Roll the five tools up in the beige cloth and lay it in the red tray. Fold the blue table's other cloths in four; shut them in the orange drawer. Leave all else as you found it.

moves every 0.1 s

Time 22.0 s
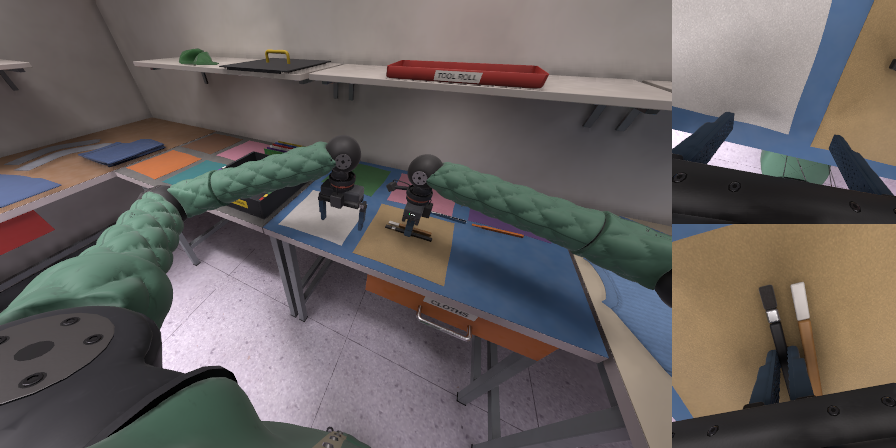C541 R559624383500600500545500589011e653576300 L505611381500600500591500459110e384588371

hold
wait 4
R501498499
R502498499
hold
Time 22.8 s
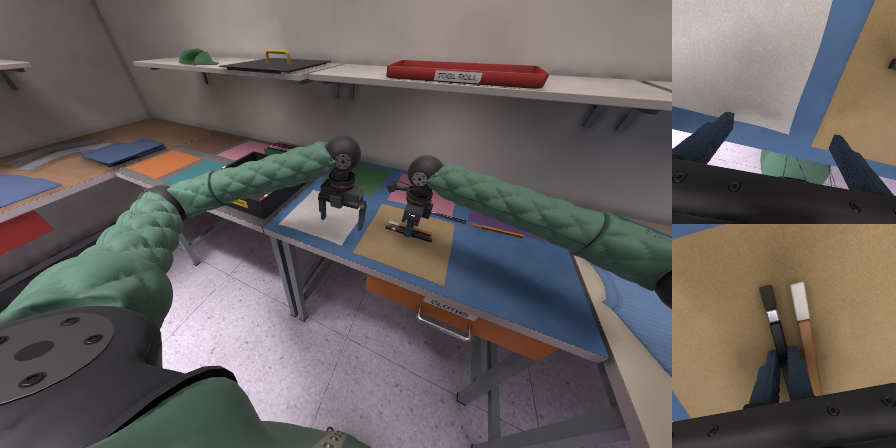C541 R559625383500600500545500589011e653577300 L505611381500600500591500459110e384588371

hold
hold
R500498499500500500510
R500498499500500500507
hold
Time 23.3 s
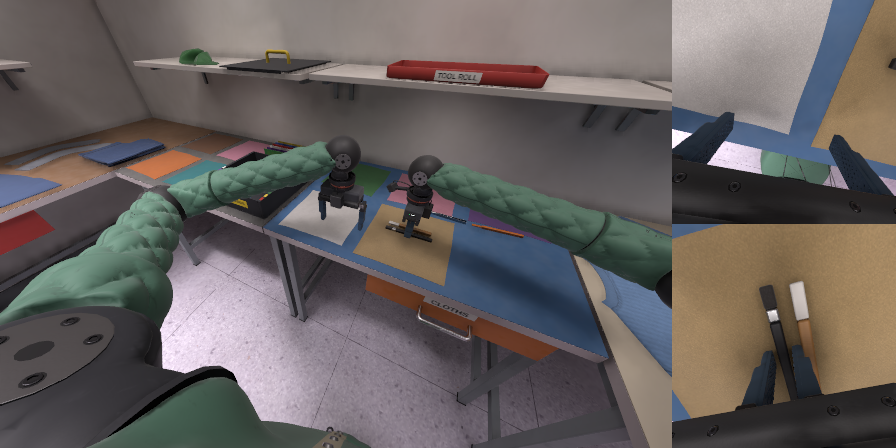C541 R559624383500600500545500589021e653577300 L505611381500600500591500459110e384588371

hold
hold
hold
hold
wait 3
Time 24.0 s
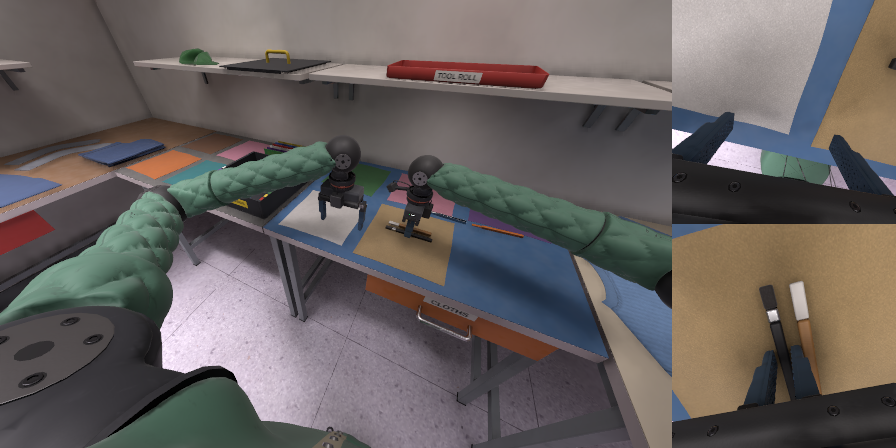C541 R559624383500600500545500589018e653577300 L505611381500600500591500459110e384588371

R501488499
R503477499500500500504
R513470499
R525472499500500500505
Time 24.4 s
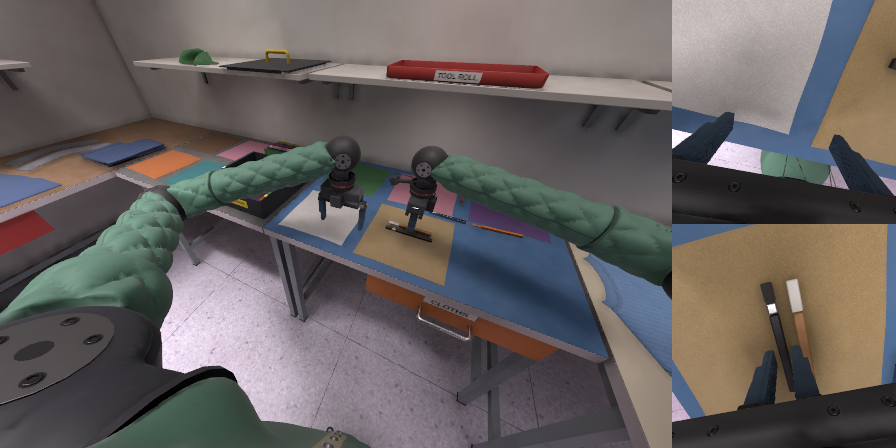C541 R561617383500600500545500589022e655573299 L505611381500600500591500459110e384588371

R537482501500499500500
R546491502
R549498501500499500500e519497478
R549499501500499500500e517498479
